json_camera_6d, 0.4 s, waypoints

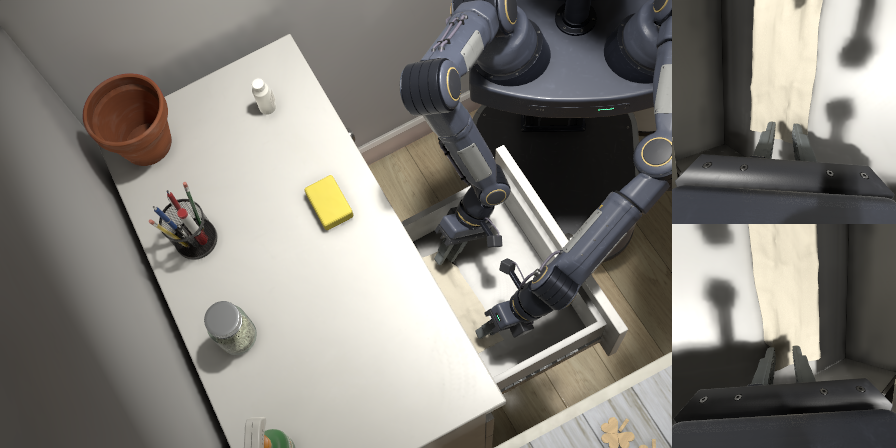R 240 72 1986, -32 68 65, -81 16 -57, 24. L 318 224 1908, -45 46 76, 81 -15 57, 24. Camera 2643, -14 -39 -91
{"right": {"position": [0.240, 0.072, 1.986], "rotation": [0.490, 0.713, -0.501, -0.809, 0.158, -0.566], "gripper": 0.024}, "left": {"position": [0.318, 0.224, 1.908], "rotation": [-0.380, -0.873, 0.305, 0.809, -0.154, 0.568], "gripper": 0.024}}

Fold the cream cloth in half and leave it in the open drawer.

{"right": {"position": [0.247, 0.070, 1.993], "rotation": [0.491, 0.713, -0.501, -0.809, 0.159, -0.567], "gripper": 0.024}, "left": {"position": [0.325, 0.226, 1.914], "rotation": [-0.381, -0.873, 0.304, 0.808, -0.155, 0.568], "gripper": 0.024}}
